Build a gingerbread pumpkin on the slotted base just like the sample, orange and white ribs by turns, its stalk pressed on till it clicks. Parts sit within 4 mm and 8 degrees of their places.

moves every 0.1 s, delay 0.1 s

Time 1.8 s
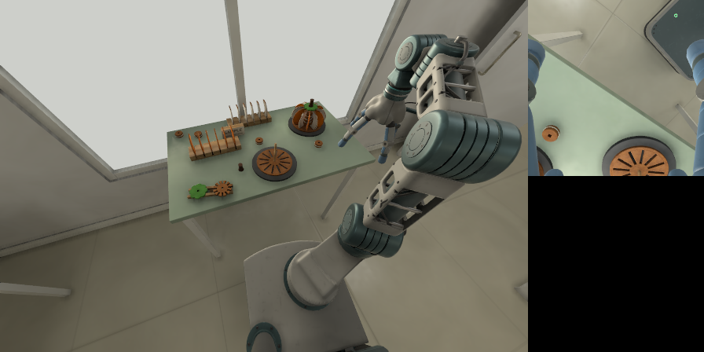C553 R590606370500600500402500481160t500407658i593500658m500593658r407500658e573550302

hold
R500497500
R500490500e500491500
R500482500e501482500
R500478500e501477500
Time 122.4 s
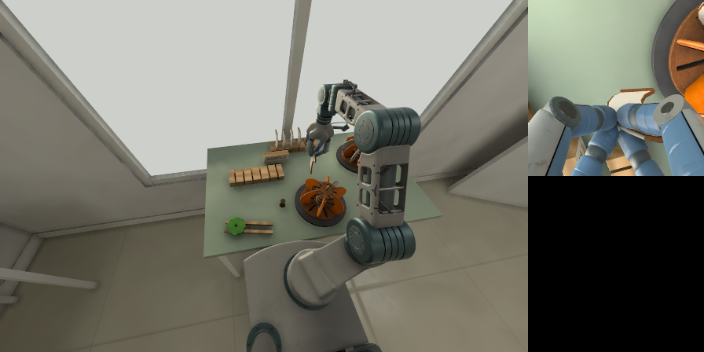C553 R558648395499600492428494431008t500488657i514500657m500516657r490500657e568565331

R503507466500490500500r504500498
R504509466t500501499e506494471
R505510468r504500498
R505509473
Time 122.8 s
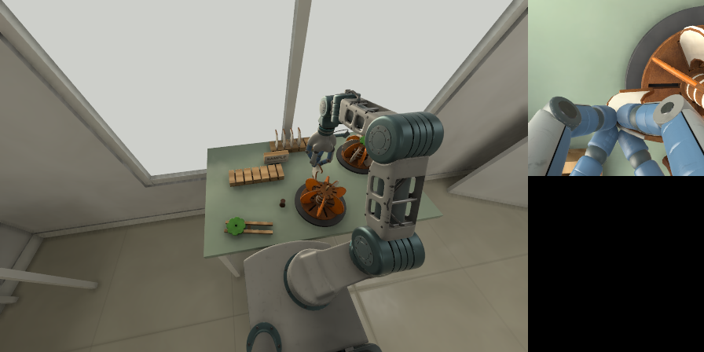C553 R559651382501600493443495418009t500488657i514500657m500516657r490500657e569562319

R502505485
R501502495
R500500499
R500500500
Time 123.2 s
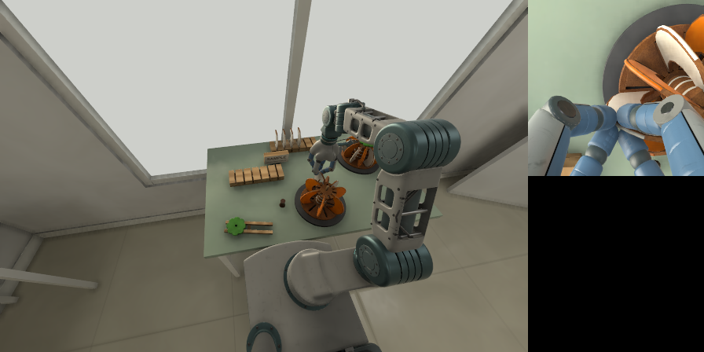C553 R560654374501600493443495418009t500488656i514500657m500516657r490500657e571560313

hold
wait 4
Rr503500498
Rt500501499
hold
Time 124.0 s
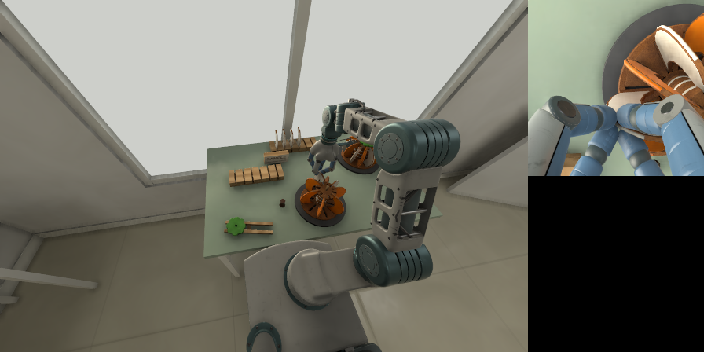C553 R560654374501600493443494418009t500488656i514500657m500516657r490500657e571560313

hold
hold
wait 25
R500499498496502499500
R501498497494503499500
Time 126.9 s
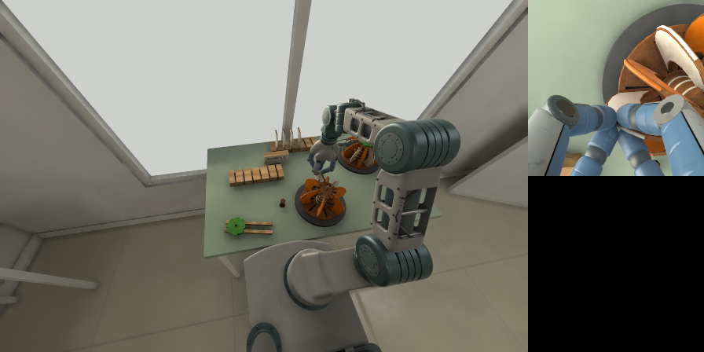C553 R560654374501600492442494418009t500488656i514500657m500516657r490500657e571560313

R501501497495502499500
R501505497
R500506497
R500505499
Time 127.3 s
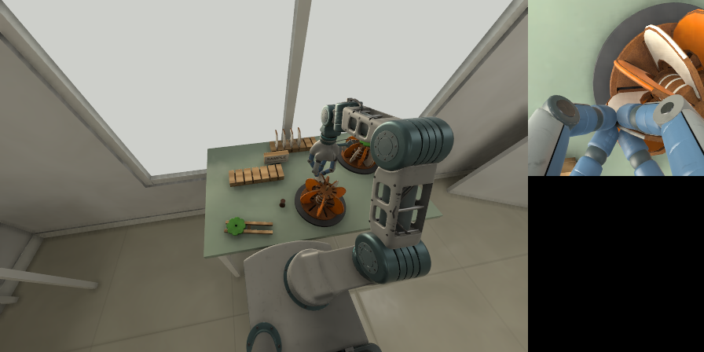C553 R561655373502599486440490420009t500488656i514500657m500516657r490500657e570561316

R500505500
R500506500
R500504500
hold
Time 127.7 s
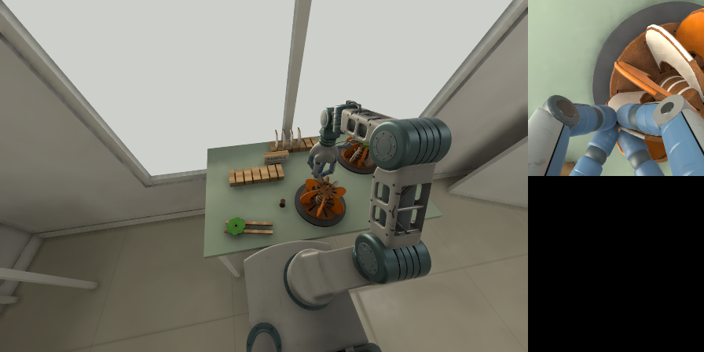C553 R561657372502599486440490420009t500488656i514500657m500516657r490500657e570562317

R500500500
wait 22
R500503500
R500505500
Rt500497500i499500499m500498499r498500499
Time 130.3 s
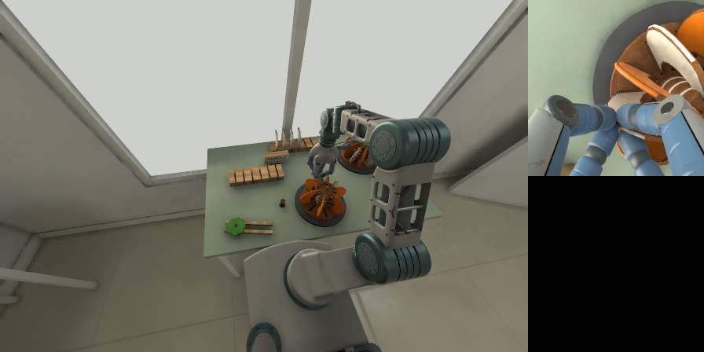C553 R561658372502599486440490420009t500488656i514500657m500516657r490500657e570562317

Rt500490501i503500500m500502500r490500501
Rt500486501i507500500m500505500r484500501
Rt500490501m500505500r487500501
Ri505500500r493500500
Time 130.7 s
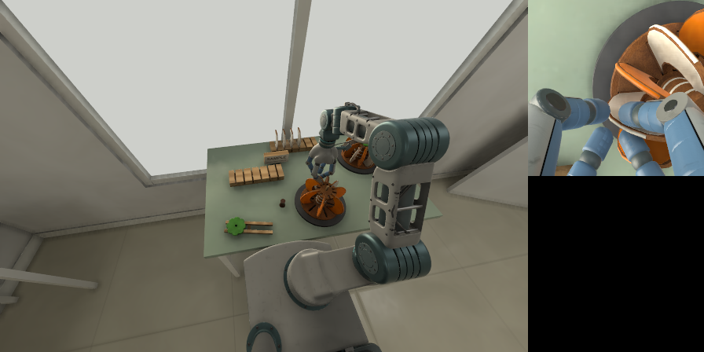C553 R561658372502599486440490420023t500477657i518500657m500519657r480500657e570562317

R500498500t500501500
R499487503r501500500
R498476510t500502500
R495476528502500500500
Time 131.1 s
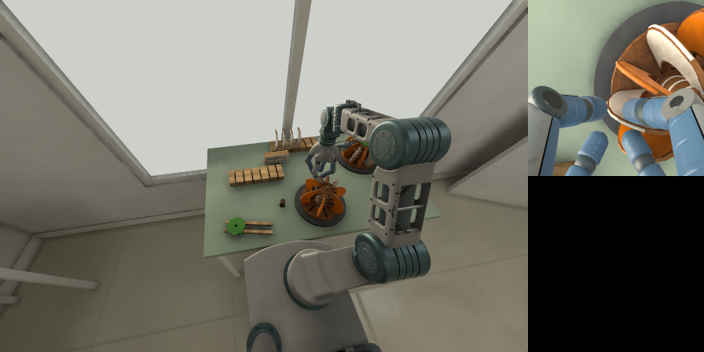C553 R560655373502599487440490420026t500476657i522500657m500521657r476500657e570562317

R491484548504500501500t500499500i499500500m500499500
R489492561506500501500t500502499i494500498m500494498r506500498
R488496565509499501500t500500499i498500499m500498499r502500499e490518539
R488497565510499501500t500504499i495500498m500495498r506500498e490521537
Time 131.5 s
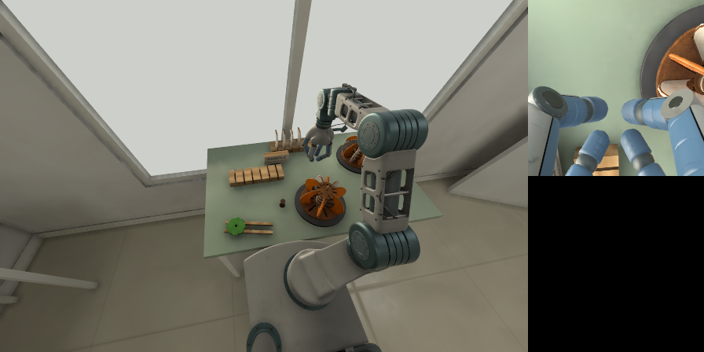C553 R557649394500600493440495420023t500477657i519500656m500519656r479500657e568564327

R488496565511499501500t500503499i496500498m500496498r505500498e489522538
R488497566510499501500t500503499r505500498
R489498562509499501500t500502500
R491504548t500498502i506500503m500507503r495500503
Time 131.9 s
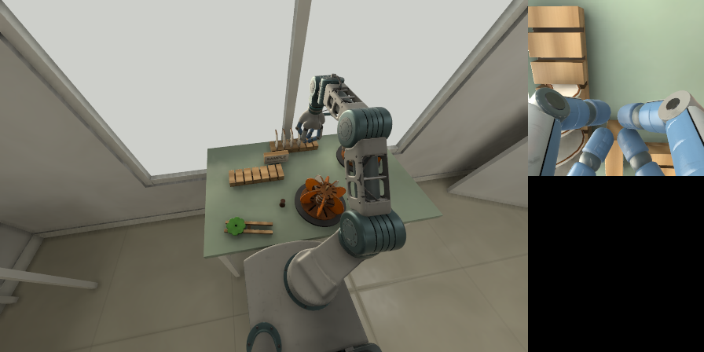C553 R552647421499600506442504419016t500480655i515500654m500515655r484500655e563573344

R494509532503500500500i507500503r494500503
R497508516
hold
hold
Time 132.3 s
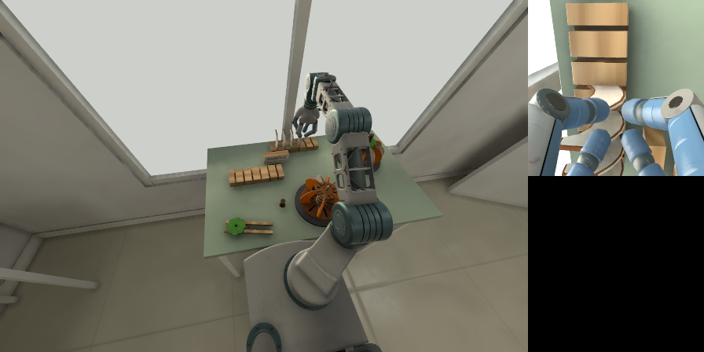C553 R549650433498600509442506419024t500478657i521500657m500521657r479500657e559580355

hold
hold
R500510500
R500519501501500500500t500505500i496500500m500495500r505500500
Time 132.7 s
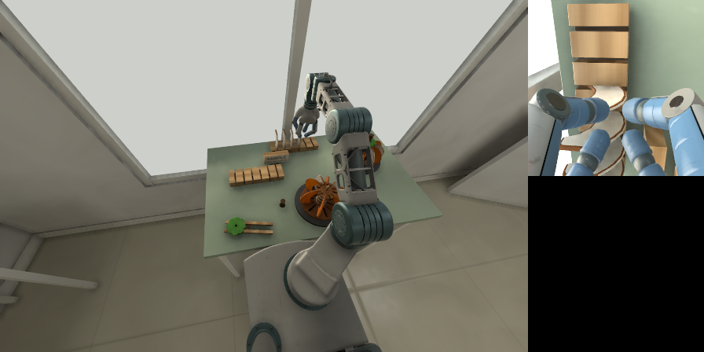C553 R549650433498599510442507419025t500478657i522500657m500522658r479500658e559580355

R500523501
R500519500t500505500i496500500m500495500r505500500
R500511500t500505500i496500500m500495500r505500500
R500504500t500505500i496500500m500495500r505500500
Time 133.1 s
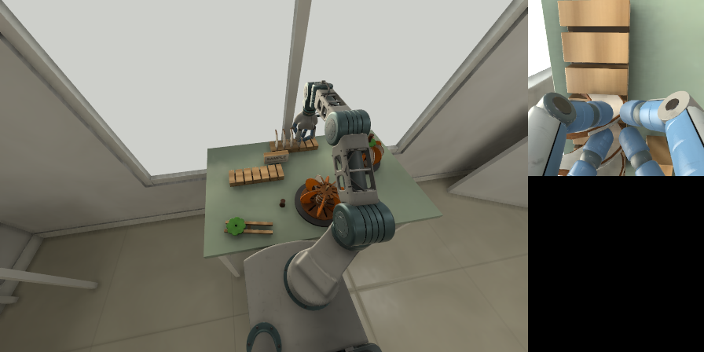C553 R549658433498599510442508419015t500483658i518500657m500517658r483500658e559582355

Rt500500499i496500500m500495500r501500500
Rt500499499i496500500m500494499
Ri496500500m500494500
Ri495500500m500495500r500500499
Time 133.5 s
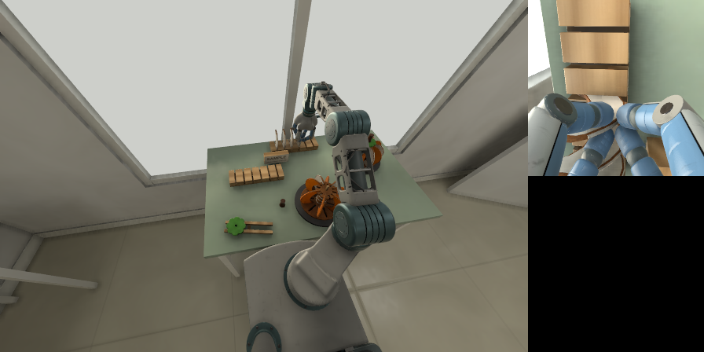C553 R549659433498599511442508419009t500484657i514500657m500511657r484500658e559583355

Ri495500500m500495500
Ri494500499
Ri493500499m500497499
R500498500t500503499i494500497m500493496r506500498
R500488500i493500495m500492495r507500497
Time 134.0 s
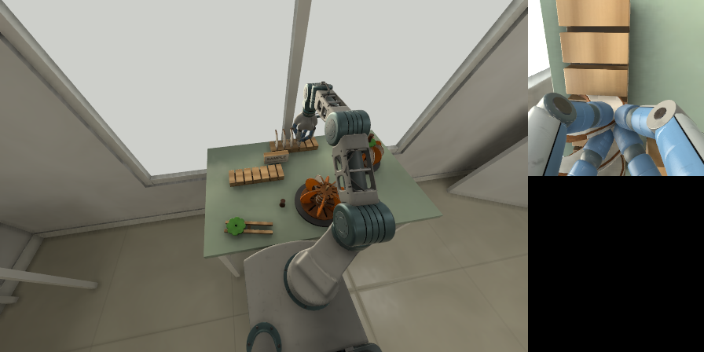C553 R549659433498599511442508419007t500483657i511500659m500510659r483500658e559583355

R499476499500501500500t500504498i493500495m500491495e500496497
R498466495500504500500
R495465487500510500500
R490477471500524500500t500503499
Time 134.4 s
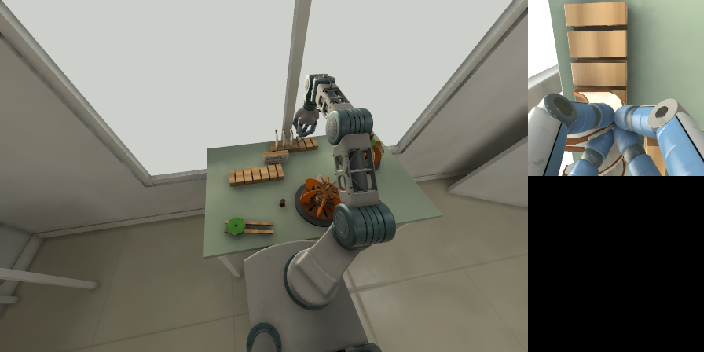C553 R549648432499599511438508422005t500485657i511500658m500509658r485500657e559580354

R483491456500537500500i492500496r506500497
R481499449499544500500i491500496m500490495r507500497
R482500450499546501500t500504498i490500495m500489495
R482501452499546501500e496487466
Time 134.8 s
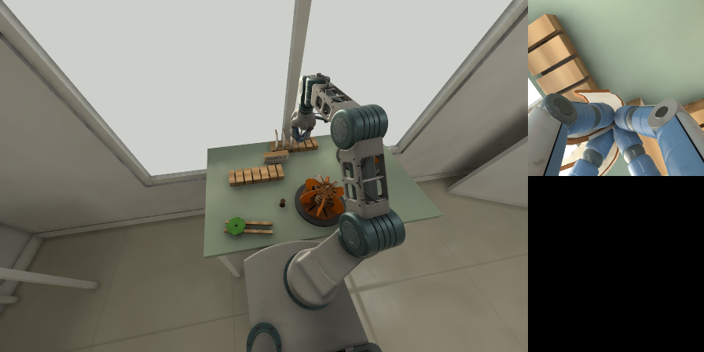C553 R542644414504599510407508464005t500485657i511500658m500509658r486500657e557570340

R482500452499546500500
R482500452499546500500
R482500453499546500500
R482500452499546501500
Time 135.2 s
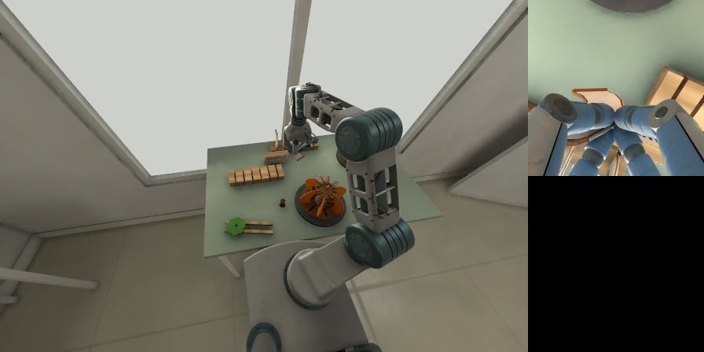C553 R535644394509599506405507529005t500485657i511500658m500509659r486500657e555564326

R482500451499545501500e499496474
R481501450499544501500e500498472
R483502450498541501500
R492510460499529501500
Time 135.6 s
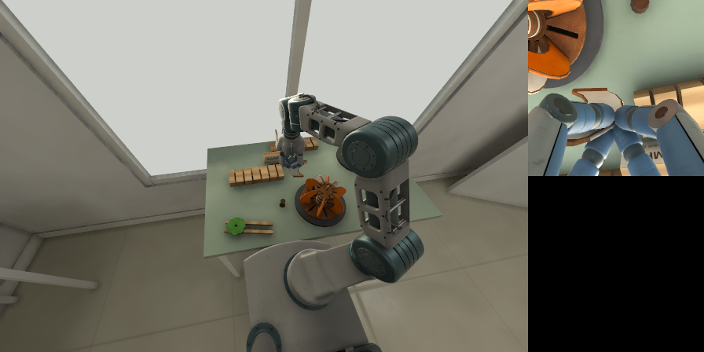C553 R528644373510599500442506581005t500485657i511500658m500509659r486500657e555561314

R505517473499515501500
R519518482
R528514487499501501500
R530511489
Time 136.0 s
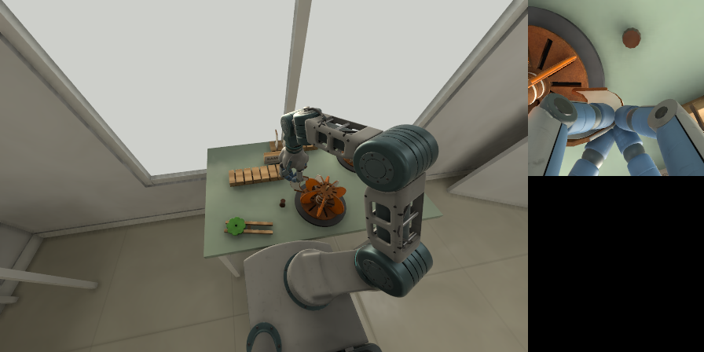C553 R532651361509600497459507591005t500485657i511500658m500509659r486500657e558560305

R526509490
R515505494
R505501498
hold
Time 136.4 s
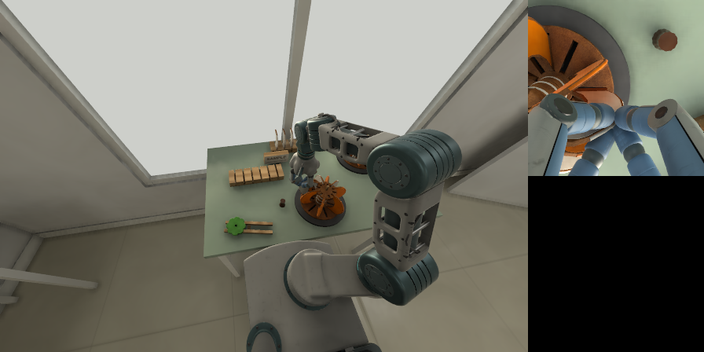C553 R540653358509600497459506591005t500485657i511500658m500509659r486500657e562558301

hold
R504498499504502502500
R507498498507503505500
R507500497
